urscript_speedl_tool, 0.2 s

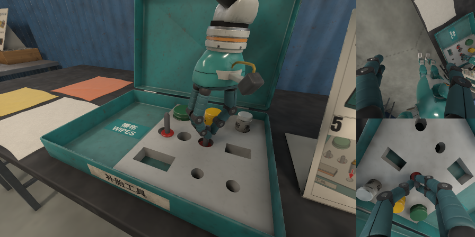R 63 176 249, -5 100 0, -93 -5 -36, 1, tips 0 -10 146, 12 8 147, -12 7 147. L -390 -242 100, 0 100 0, 85 0 52, 126, tips 0 75 145, 12 -74 147, -12 -74 147. Base. Head -31 32. Camera 242, 0 52 85, 100 0 0

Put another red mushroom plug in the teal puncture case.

speedl(in_tool([0.000, -0.001, 0.018, 0.00, 0.00, 0.00]), a=5) # right
rq_move(255) # right
set_thumb([0.000, 0.000, 0.000]) # right
set_index([0.000, 0.000, 0.000]) # right
set_middle([0.000, 0.000, 0.000]) # right
speedl(in_tool([0.000, 0.000, 0.000, 0.00, 0.00, 0.00]), a=5) # left
rq_move(0) # left
set_thumb([0.000, 0.000, 0.000]) # left
set_index([0.000, 0.000, 0.000]) # left
set_middle([0.000, 0.000, 0.000]) # left
set_base([0.000, 0.000, 0.00])
set_head([0.00, 0.00])
